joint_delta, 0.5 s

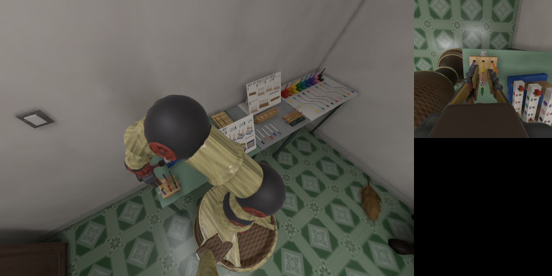R joints -34 1 40 107 0 32 -56, 398 247 177, 1 0 -100, 100 0 1, 20. Torso joints 249. Camera 34 154 969, 47 -33 -82, -58 -82 0

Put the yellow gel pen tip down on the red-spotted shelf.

R500501501500507498494500
